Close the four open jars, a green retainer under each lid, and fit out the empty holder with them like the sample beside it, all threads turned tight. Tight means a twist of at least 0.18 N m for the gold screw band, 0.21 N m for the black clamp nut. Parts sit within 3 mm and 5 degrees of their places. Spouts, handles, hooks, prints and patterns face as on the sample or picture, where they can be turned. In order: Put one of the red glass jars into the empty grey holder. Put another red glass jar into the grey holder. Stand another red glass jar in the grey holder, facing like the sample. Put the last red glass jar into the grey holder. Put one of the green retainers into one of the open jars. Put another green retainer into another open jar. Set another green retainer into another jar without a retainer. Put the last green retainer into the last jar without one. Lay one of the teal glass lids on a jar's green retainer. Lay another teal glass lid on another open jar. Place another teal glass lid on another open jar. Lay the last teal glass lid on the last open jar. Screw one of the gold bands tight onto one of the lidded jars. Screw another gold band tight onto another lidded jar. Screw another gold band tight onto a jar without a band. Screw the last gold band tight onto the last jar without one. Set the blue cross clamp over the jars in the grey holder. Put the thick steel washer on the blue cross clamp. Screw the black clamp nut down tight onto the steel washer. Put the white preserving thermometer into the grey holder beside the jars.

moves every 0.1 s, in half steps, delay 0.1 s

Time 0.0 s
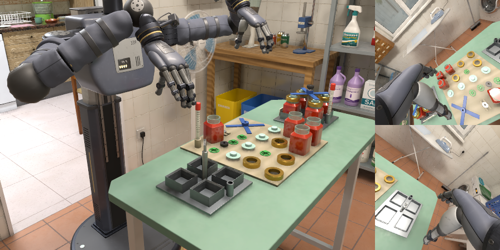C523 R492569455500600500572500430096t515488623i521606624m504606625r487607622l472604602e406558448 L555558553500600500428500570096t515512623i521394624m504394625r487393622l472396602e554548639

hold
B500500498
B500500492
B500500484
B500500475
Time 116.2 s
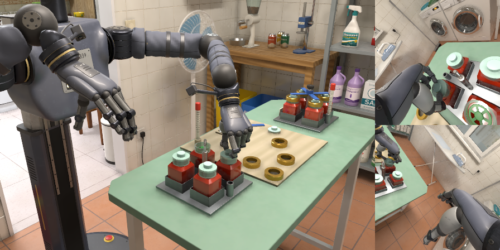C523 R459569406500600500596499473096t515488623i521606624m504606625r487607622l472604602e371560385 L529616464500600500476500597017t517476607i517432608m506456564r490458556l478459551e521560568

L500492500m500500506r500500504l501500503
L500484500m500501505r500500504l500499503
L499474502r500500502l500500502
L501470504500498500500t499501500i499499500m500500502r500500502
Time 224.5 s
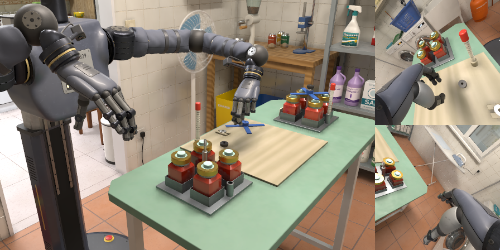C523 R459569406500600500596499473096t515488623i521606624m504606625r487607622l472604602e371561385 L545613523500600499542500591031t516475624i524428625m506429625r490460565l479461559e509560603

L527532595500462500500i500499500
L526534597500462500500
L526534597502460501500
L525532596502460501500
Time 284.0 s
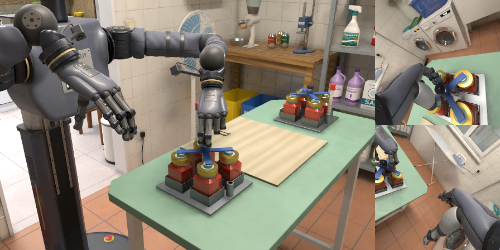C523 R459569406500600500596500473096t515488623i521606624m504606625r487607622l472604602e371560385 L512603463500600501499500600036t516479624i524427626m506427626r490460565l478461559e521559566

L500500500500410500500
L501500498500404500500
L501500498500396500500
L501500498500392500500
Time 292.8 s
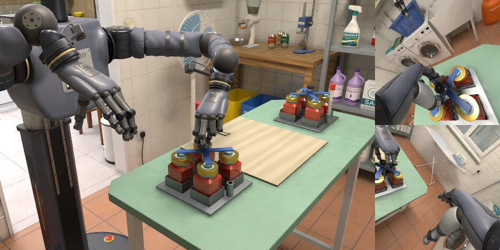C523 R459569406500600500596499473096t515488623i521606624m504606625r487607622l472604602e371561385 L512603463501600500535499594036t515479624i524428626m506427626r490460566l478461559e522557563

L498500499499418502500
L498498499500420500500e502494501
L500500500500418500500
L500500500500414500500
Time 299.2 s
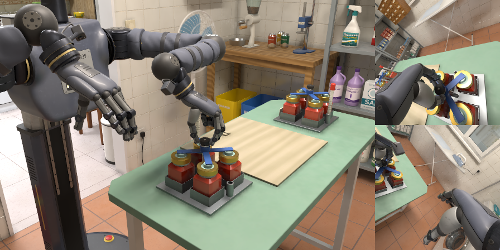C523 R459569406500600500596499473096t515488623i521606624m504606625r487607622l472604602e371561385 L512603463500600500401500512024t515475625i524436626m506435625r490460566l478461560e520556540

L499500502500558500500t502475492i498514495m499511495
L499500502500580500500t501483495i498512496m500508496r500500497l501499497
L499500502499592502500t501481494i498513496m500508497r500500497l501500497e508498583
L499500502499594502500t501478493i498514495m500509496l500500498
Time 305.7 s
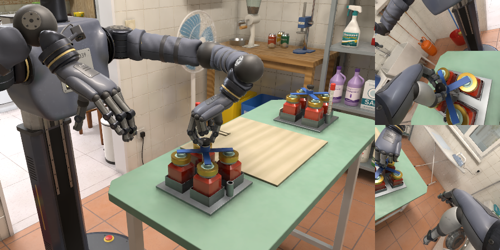C523 R459569406500600500596500473096t515488623i521606624m504606625r487607622l472604602e371560385 L512603463499600500599501513020t521471624i523434626m505438624r490459557l478459552e519561538

Lr500498499
Lt496480493i499515495m501507497r500499500
L499498504t496490498i499507499m500503499
Lt500501500i499499500m500499500r500501500
Lt500502500i499498500m500498500r500501500
L499498504t500503500i499497500m500497500
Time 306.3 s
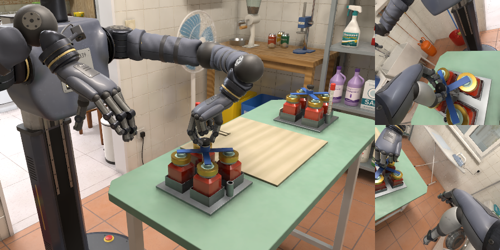C523 R459569406500600500596500473096t515488623i521606624m504606625r487607622l472604602e371560385 L512603463499600500599501513022t522472625i524433626m505437625r490458556l478458551e519561538

Lt499503500i499496500m500496500
Lt497508500i500493499m500491500r500501502l500501501
Lt496506500m501491500r500501506l500500503
Lt495504500i501497499m501494500l500501503
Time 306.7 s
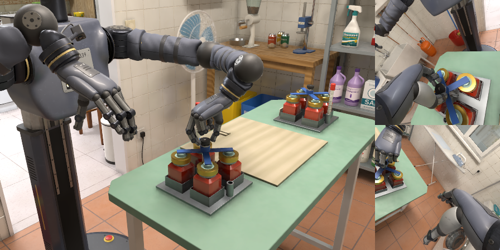C523 R459569406500600500596499473096t515488623i521606624m504606625r487607622l472604602e371560385 L512603463499600500599501513031t521476625i523428626m505431625r490459557l478459551e519561538

Lm501499500l501502506
L500496500r500500502
L500490500t499501500r500500502
L500478500l500500502
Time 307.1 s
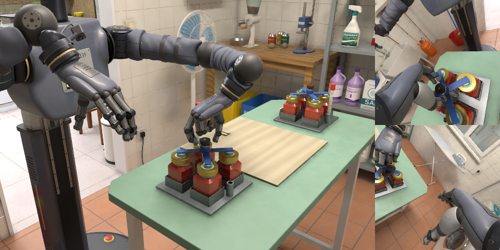C523 R459569406500600500596499473096t515488623i521606624m504606625r487607622l472604602e371560385 L512602463500600500599501513040t516480625i524425625m506426625r490459563l479461558e519561538

L500460500t499500500r500500502e502474501
Re500498500 L498454508t499495500i500504500m500504500r500500502
L498466522501498498500
L498480543500494500500i500504500m500504500
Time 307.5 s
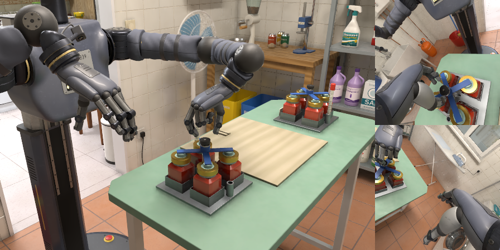C523 R459569406500600500596500473096t515488623i521606624m504606625r487607622l472604602e371561385 L511595464500600500599500513038t515480625i524426625m506427625r490460565l478461559e519556538

L496494572500490500500t500498499i500501500m500501500
L497500593500486500500t501491498i499503499m500503499r500500499l500500499
L495500605501484502500t500499500i499500500m501500500r500500501l501500500
L494500609501484502500t500494499i500503500m500503500r500500499l501500499
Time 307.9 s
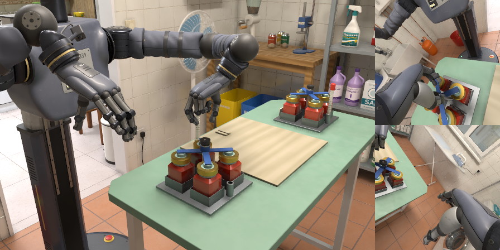C523 R459569406500600500596500473096t515488623i521606624m504606625r487607622l472604602e371560385 L511593478501600500598499520028t515474624i524430625m506431625r490459565l478461559e522556555

L494500609500484500500t501490498i500506500m500505499r500500497l501500497
L494500609500484500500t500503501i501501501m500500501r500500501l500500501
L494500609502486501500
L494500602501486502500r499500502l500500502e462488604
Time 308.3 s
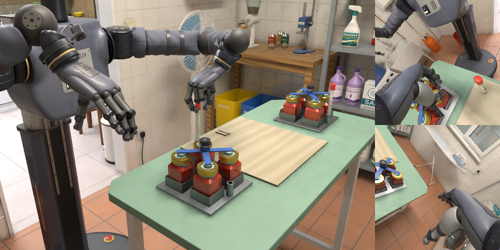C523 R459569406500600500596499473096t515488623i521606624m504606625r487607622l472604602e371560385 L510593502501600499595500532017t516466623i523434625m506434624r491460564l479461557e519558581

L495500590501488502500
L497500568500490500500
L497506539500494500500
L499510516
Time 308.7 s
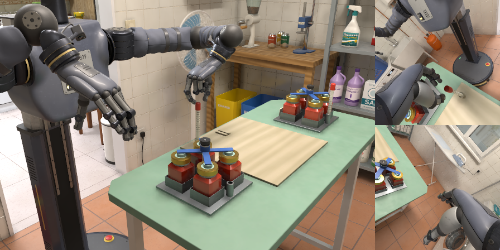C523 R459569406500600500596499473096t515488623i521606624m504606625r487607622l472604602e371561385 L509593522500600499591500541028t515475625i524432626m506432626r490460566l479461559e509556603

L501506504
hold
hold
hold
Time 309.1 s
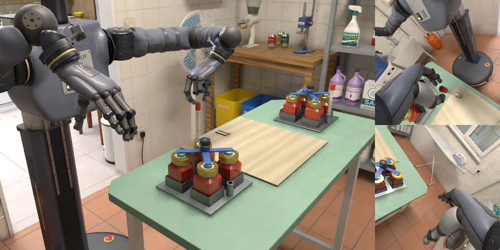C523 R459569406500600500596500473096t515488623i521606624m504606625r487607622l472604602e371561385 L509594523500600500591500541028t515475625i524432626m506432626r490460566l479461559e509557604

L498506499
L498514499
L499520502
L499520502
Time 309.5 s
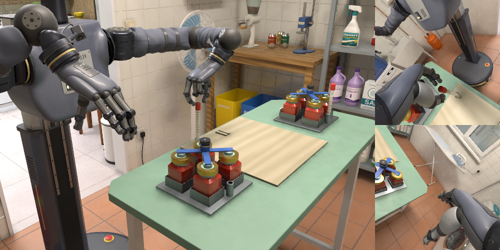C523 R459569406500600500596499473096t515488623i521606624m504606625r487607622l472604602e371561385 L508596523500600500591500541028t515475625i524432626m506432626r490460566l479461559e509557604

L500516500
L500512500t500494500i500506500m500505500
L500508500i500507500m500506500
L498504499t500494500i500507500m500506500
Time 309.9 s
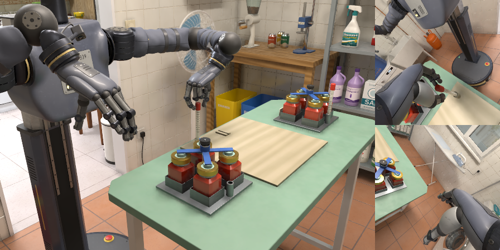C523 R459569406500600500596499473096t515488623i521606624m504606625r487607622l472604602e371561385 L508599523500600500591500541023t515472625i524435626m506434626r490460566l479461559e508558604

L498502499t500495500i500507500m500506500
Lt500495500i500507500m500506500
Lt500497499i500507499m500506499
Lt500496499i499503499m500502499
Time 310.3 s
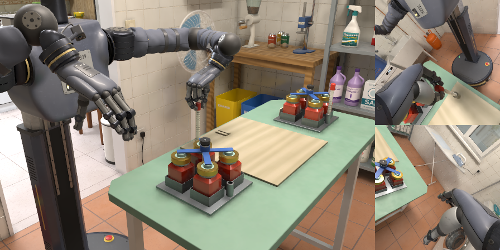C523 R459569406500600500596499473096t515488623i521606624m504606625r487607622l472604602e371561385 L508600523500600500591500541012t515468625i525442627m506441626r490460566l479461559e508558604

Lt501490497i499503498m500502498r500500498l500500499
Lt501485496i498504498m500504498r500500497l500500497
Li499506498m499505498l501500497
Li498507497m499506497r500500497
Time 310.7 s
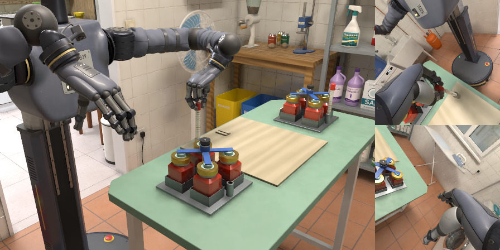C523 R459569406500600500596500473096t515488623i521606624m504606625r487607622l472604602e371561385 L508600523500600500591500541010t515466625i524442626m507440626r490460564l479461558e508558604

L500498500i498508497r500500497l501499498
L500494500l500500498
L500486500i499507498m500506498r500500497l500500498
L500464500l500500498
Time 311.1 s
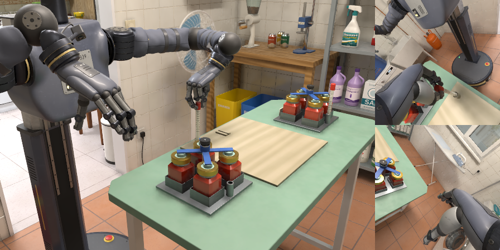C523 R459569406500600500596499473096t515488623i521606624m504606625r487607622l472604602e371561385 L508599523500600500591500541010t515466625i524442626m506441625r490460561l479460555e508558604

L500440500r500499497l500499498
L501422498
L502414494500498500500
L507414477502494501500r500499498l500499498e518472468
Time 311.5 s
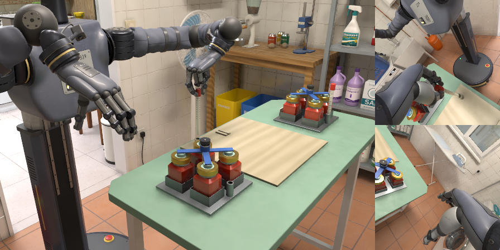C523 R459569406500600500596499473096t515488623i521606624m504606625r487607622l472604602e371561385 L508585523500600499591500541010t515466625i524442626m506441626r490459558l478460553e509556603

L511420453502490501500
L519438426500486500500
L525460405500482500500r500498499
L528482396500480500500
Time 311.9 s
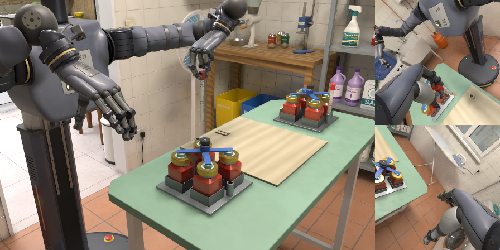C523 R459569406500600499596499473096t515488623i521606624m504606625r487607622l472604602e371561385 L512570511500600500587500549010t515466625i524442626m506441626r490458556l478459551e515550592

L528494394500478500500
L528500394498478499500e517482418
L529502392499478498500
L529500392499478498500
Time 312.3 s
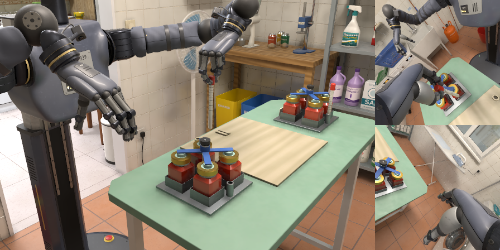C523 R459569406500600500596499473096t515488623i521606624m504606625r487607622l472604602e371561385 L518568485499600500577500564010t515466625i524442626m506441626r490457556l478459551e521546568

L529500392498478499500
L531502392498478499500
L530504394499478498500
L527512406499480498500e489488420
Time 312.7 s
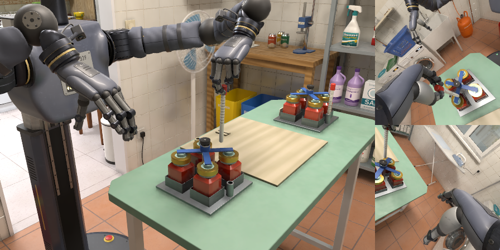C523 R459569406500600500596499473096t515488623i521606624m504606625r487607622l472604602e371561385 L524568464499600500567501574010t515466625i524442626m506441626r490457556l478459551e521545553

L522522421499484498500
L515544448499488498500
L509566476
L506572493
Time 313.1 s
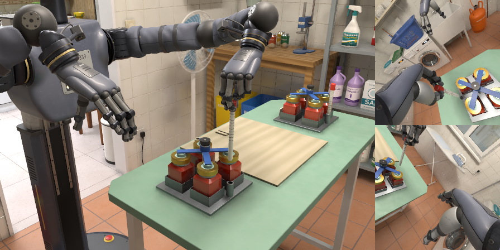C523 R459569406500600500596499473096t515488623i521606624m504606625r487607622l472604602e371561385 L527575449500600500558500581010t515466625i524442626m506441626r490457556l478459551e519544538

L504566501
L499546502e504518509
L498524499
hold
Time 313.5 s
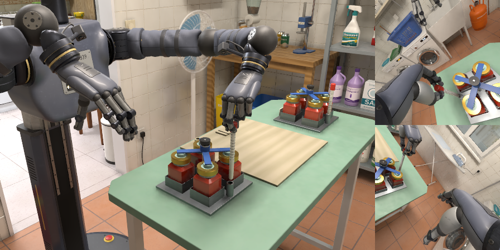C523 R459569406500600500596500473096t515488623i521606624m504606625r487607622l472604602e371561385 L528587449500600500558500581010t515466625i524442626m506441626r490457556l478459551e520551540

hold
hold
L499504502
L498506501
